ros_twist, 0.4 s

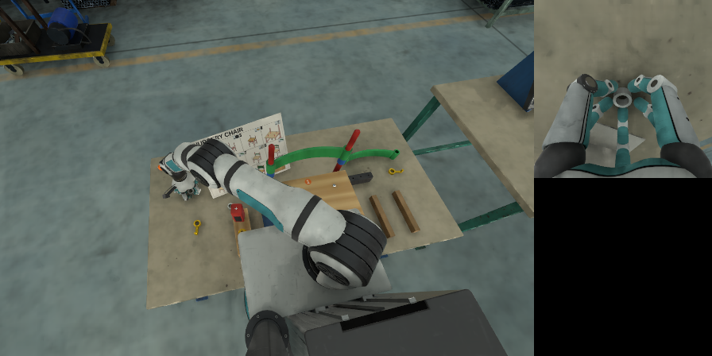R 540 441 17, 0 0 -100, 98 -21 0, 37, tips 0 -26 146, 24 -8 146, 16 21 146, -16 21 146, -24 -8 146. Base. Head -12 62. Camera 6 177 1033, 46 -10 -88, -21 -98 0

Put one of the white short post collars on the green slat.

twist: {linear: {x: 0.000, y: 0.000, z: 0.000}, angular: {x: 0.00, y: 0.00, z: 0.00}}
gripper: {position: 0.023}
thumb: {thumb_x: 0.000, thumb_y: 0.014, thumb_z: 0.001}
index: {index_x: -0.014, index_y: 0.005, index_z: 0.001}
middle: {middle_x: -0.006, middle_y: -0.008, middle_z: 0.000}
ring: {ring_x: 0.006, ring_y: -0.008, ring_z: 0.000}
little: {little_x: 0.011, little_y: 0.002, little_z: 0.000}
cmd_vel: {linear: {x: 0.000, y: 0.000}, angular: {z: 0.000}}
head: {pan: 0.00, tilt: 0.00}
